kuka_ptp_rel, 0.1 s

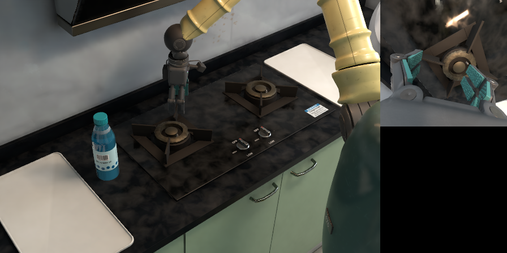R joints 168 40 -17 116 -46 -47 12, 560 -550 112, 1 1 -100, 12 99 1, 96. Torso joints 552. Base. Camera 531 749 1040, -1 -78 -62, -100 0 0

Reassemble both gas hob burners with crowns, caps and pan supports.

PTP_REL {A1 0.36, A2 -3.58, A3 -1.28, A4 1.36, A5 4.17, A6 1.63, A7 -2.61}
